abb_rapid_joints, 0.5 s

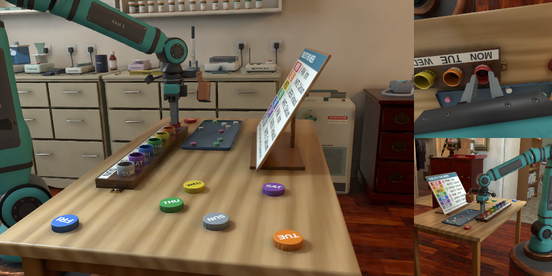R joints -24 -8 123 0 65 33, 503 194 817, 0 0 -100, 17 99 0, 25. Camera 489 -1068 1091, 9 96 -26, 99 -10 -3
MoveAbsJ [-23.6,-7.6,123.0,0.1,64.7,33.3], vmax, fine, tool0;
g_MoveTo 24.5;

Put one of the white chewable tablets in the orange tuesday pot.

MoveAbsJ [-24.2,-1.5,112.4,0.1,69.1,33.9], vmax, fine, tool0;
g_MoveTo 30.5;
